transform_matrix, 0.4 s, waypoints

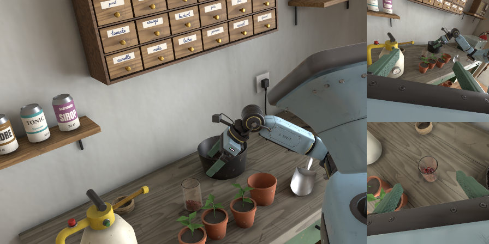R 394 -513 178, 69 6 -72, 9 -100 1, 110. L 402 93 363, 16 -99 -7, -99 -16 -1, 110. Camera 196 547 835, 23 -88 -42, -97 -19 -13
right matrix: 0.718 0.090 0.691 0.394 0.070 -0.996 0.058 -0.513 0.693 0.007 -0.721 0.178; gripper: 0.110
left matrix: 0.003 -0.988 0.156 0.402 -0.070 -0.156 -0.985 0.093 0.998 -0.008 -0.069 0.363; gripper: 0.110

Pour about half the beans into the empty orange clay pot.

right matrix: 0.719 0.090 0.689 0.391 0.069 -0.996 0.059 -0.513 0.692 0.005 -0.722 0.185
left matrix: 0.003 -0.988 0.156 0.402 -0.070 -0.156 -0.985 0.093 0.998 -0.008 -0.070 0.363
